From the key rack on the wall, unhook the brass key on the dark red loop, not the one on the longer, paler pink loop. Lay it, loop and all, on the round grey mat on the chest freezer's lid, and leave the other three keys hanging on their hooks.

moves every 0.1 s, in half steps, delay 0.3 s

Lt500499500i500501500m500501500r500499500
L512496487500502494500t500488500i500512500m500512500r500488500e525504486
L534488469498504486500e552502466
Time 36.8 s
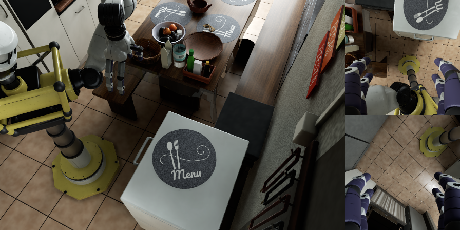C558 R167763342500600500595500532202t529383735i529616735m471616735r471384735e111707442 L437749472500600500468500405202t529617735i529383735m471383735r471617735e435709582

L555482448497506479500t500490500i500511500m500511500r500489500e546488456
L566478436496506474500t500494500i500511500m500511500r500489500e523472456
L569476430493508470500t500495500i500511500m500511500r500489500e510470463
L575476428490508467500t500494500i500511500m500511500r500489500e505474469
L574478432487508466500t500493500i500511500m500511500r500489500
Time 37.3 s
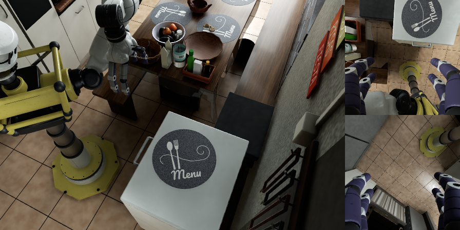C558 R167763342500600500595500532202t529383735i529616735m471616735r471384735e111706442 L445746465511599499465503406181t529604735i529397735m471397735r471603735e443709576

L572476431484508466500t500492500i500511500m500511500r500489500
L573474428483508465500t500492500i500511500m500511500r500489500
L573474428481508466500t500492500i500511500m500511500r500489500
L573476428481510466500t500491500i500511500m500511500r500489500e550526479
L571476429480510467500t500491500i500511500m500511500r500488500e560534481
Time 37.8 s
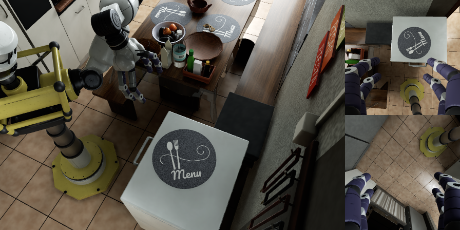C558 R167763342500600500595500532202t529383735i529616735m471616735r471384735e111706442 L466740446537592489460505408151t529592735i529415735m471415735r471585735e446702566

L574480427478510468500t500491500i500511500m500512500r500488500
L570476428478510471500t500491500i500512500m500512500r500488500
L567476427478512471500t500490500i500512500m500512500r500488500
L571476426478512471500t500490500i500512500m500512500r500488500
L571478426480512473500t500490500i500512500m500512500r500488500
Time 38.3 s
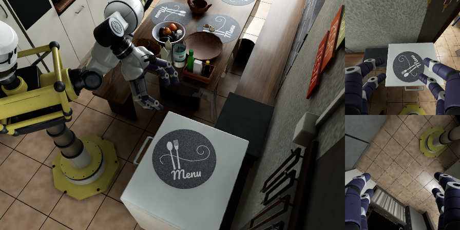C558 R167763342500600500595500532202t529383735i529616735m471616735r471384735e111706442 L487733425558577473455503411120t529578735i529432735m471433735r471567735e455704559

L569474423478512474500t500489500i500512500m500512500r500488500
L567476425479510476500t500488500i500512500m500512500r500488500
L569476423479510476500t500488500i500513500m500513500r500487500
L569476420481510474500t500488500i500506500m500506500r500494500
L568476419481508474500t500487500i500506500m500506500r500495500
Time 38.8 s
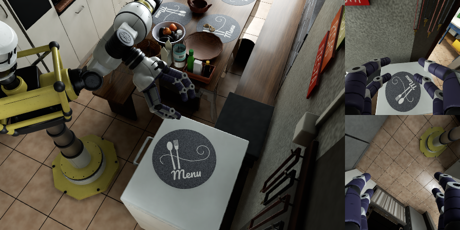C558 R167763342500600500595500532202t529383735i529616735m471616735r471384735e111706442 L505725405569558456447500415085t529561735i529450735m471451735r471549735e463709554

L566476420481506474500t500487500
L566476420482506476500t500497499i500508499m500508499r500492499
L566476420483504477500t500490497i500518495m500518495r500482495
L565476419485500476500t500497500i500499500m500499500r500501500
L563474417486498478500i500494501r500506501
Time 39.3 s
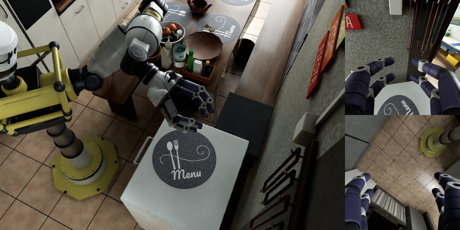C558 R167763342500600500595500532202t529383735i529616735m471616735r471384735e111706442 L524718383576536446442499418053t529541735i529462735m471462735r471539735e471711545

L562474416488496479500
L562474416487492482500
L562474413490488482500
L561474411491486484500
L560472413493486485500
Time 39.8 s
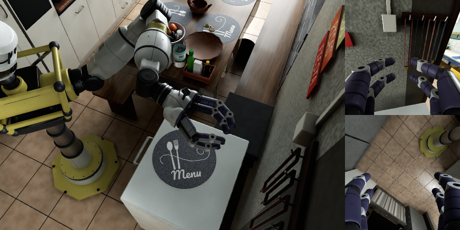C558 R167763342499600500595501532202t529383735i529616735m471616735r471384735e111706442 L542710362582517446445500417049t529538735i529463734m471463735r471537734e475707527

L551476428494486490500
L537482445495490491500e494492416
L518490469496494493500e506508455
Le508510485
hold
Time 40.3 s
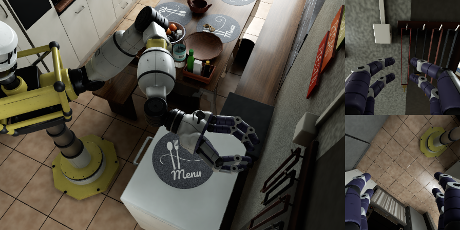C558 R167763342499600500595501532202t529383735i529616735m471616735r471384735e111706442 L558703340590506457457500410049t529538735i529463734m471462735r471537734e472697497

hold
L503498497
L520502486
L536504475
L542506469502502499500
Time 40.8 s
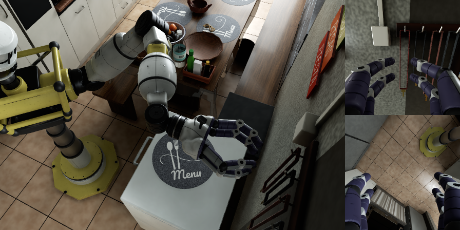C558 R167763342500600500595500532202t529383735i529616735m471616735r471384735e111707442 L559702338591503458458500409049t529538735i529463734m471462735r471537734e473698491

L539504472
L533500480
L533500480
L536502480
L537502482
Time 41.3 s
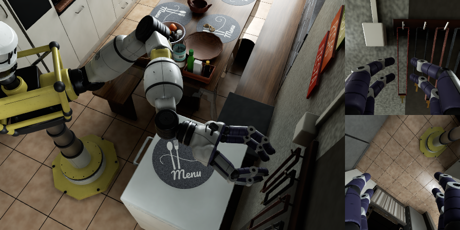C558 R167763342500600500595500532202t529383735i529616735m471616735r471384735e111707442 L568703332591503458458500409049t529538735i529463734m471462735r471537734e474699484

L531502487
L522500489t500494500i500504500m500505500r500496500
L513500494
L506500498t500494500i500504500m500505500r500496500
Lt500499500i500500501m500505500r500496500
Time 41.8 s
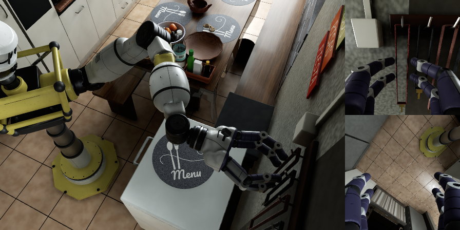C558 R167763342500600500595500532202t529383735i529616735m471616735r471384735e111707442 L577703327591503458458501409049t529537735i529463734m471462735r471537734e474701478

Lt500499500m500501500r500500501
Lt500494498i500509497m500508497r500493498
Lt500488496i500517494m500515494r500485495
Lt500485495i500522493m500521493r500479493
Li500520494m500519494
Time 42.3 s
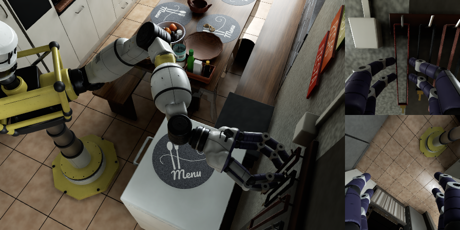C558 R167763342500600500595500532202t529383735i529616735m471616735r471384735e111707442 L578703327590503457457501409042t529532735i529465735m471467735r471534735e475702477

L500494500
L498474501e500500500
L494456502e505506503
L487454506e509508508
L478466511e504502515
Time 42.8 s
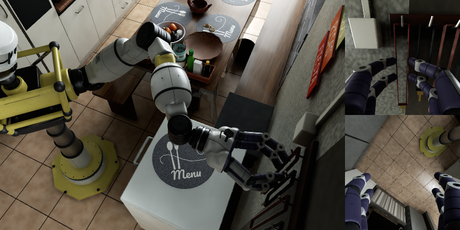C558 R167763342500600500595500532202t529383735i529616735m471616735r471384735e111707442 L578702327590503458457501409038t529531734i529467734m471469734r471533734e475702477

L459482519
L441494526
L433502533500500503500
L433508536502498506500
L436514536505498512500
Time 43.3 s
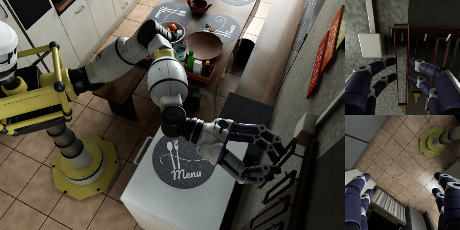C558 R167763342500600500595500532202t529383735i529616735m471616735r471384735e111707442 L571693330590503457457501410038t529531734i529467734m471469734r471533734e475702481

L440520535506498516500
L447528537507498518500
L455536536507496518500
L460542536507496518500e499500524
L464548535508496519500e504506523
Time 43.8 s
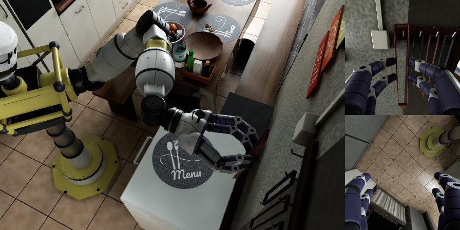C558 R167763342500600500595500532202t529383735i529616735m471616735r471384735e111707442 L554697339590511458457499410038t529531734i529467734m471469734r471533734e473698492

L470556539508496522500
L474564540508496525500
L475574545512496529500
L476586549513496534500
L476592552514496538500
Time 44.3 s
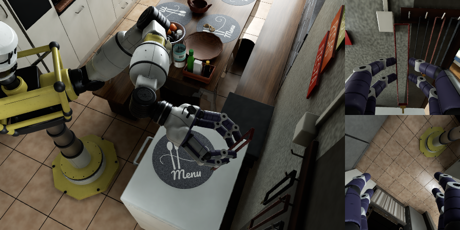C558 R167763342500600500595500532202t529383735i529616735m471616735r471384735e111707442 L544710350588528461459498409038t529531734i529467734m471469734r471533734e474699499

L476594552514494538500e520524517
L477592551517494538500
L477592551517494538500e510514512
L477594551515494540500e509514513
L476592552515494540500e516524510
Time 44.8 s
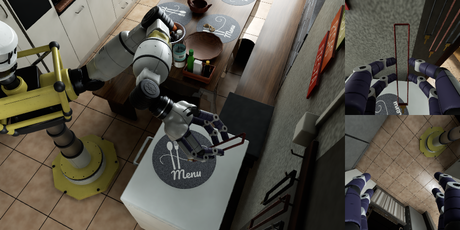C558 R167763342500600500595500532202t529383735i529616735m471616735r471384735e111707442 L536734363576556467463496407038t529531734i529467734m471469734r471533734e478705507

L479594552517496541500
L480594551515496540500
L477596553515494540500
L477596551515494537500
L479598549515494537500
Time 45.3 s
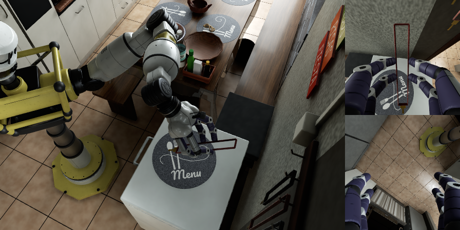C558 R167763342500600500595500532202t529383735i529616735m471616735r471384735e110707442 L529759377554581478467496406038t529531734i529467734m471469734r471533734e483712512

L480602548515496537500e531554503
L482602544514496535500e531558503
L486602539513496531500e527554501
L489600530512496527500e524550498
L494596524511496525500
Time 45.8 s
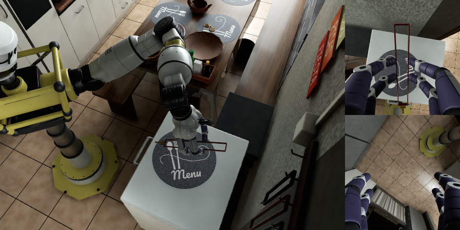C558 R167763342500600500595500532202t529383735i529616735m471616735r471384735e110707442 L522785391526596489471497404038t529531734i529467734m471469734r471533734e490725515

L496592517508498522500
L498592513507498518500
L498582507506498510500
L498564501
L499534498501500502500
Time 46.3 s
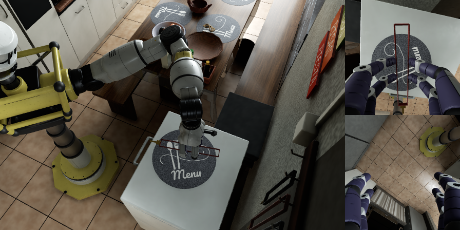C558 R167763342500600500595500532202t529383735i529616735m471616735r471384735e111707442 L518811398504600498474499404038t529531734i529467734m471469734r471533734e497739516

hold
hold
hold
L503524500498500501500
L504548499
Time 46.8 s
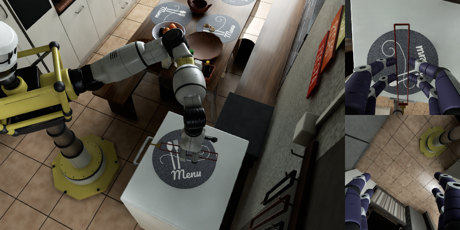C558 R167763342500600500595500532202t529383735i529616735m471616735r471384735e111707442 L518822398500600500474501403038t529531734i529467734m471469734r471533734e499742514

L506562500
L506556498t500486495m500518495r500480493e510530502
L503546497
L502544499
L500536500
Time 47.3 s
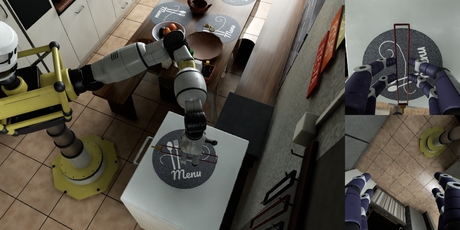C558 R167763342500600500595500532202t529383735i529616735m471616735r471384735e111707442 L519832398499600500474500403038t529531734i529467734m471469734r471533734e500746514

L500524500t500490497i500515495m500514496r500485495
L500512500t500497499i500505499m500505499r500495499
L500506500t500501500i500499500m500499500r500501500
Lt500503500i500497500m500497500r500503500
Lt500505500i500495500m500495500r500505500
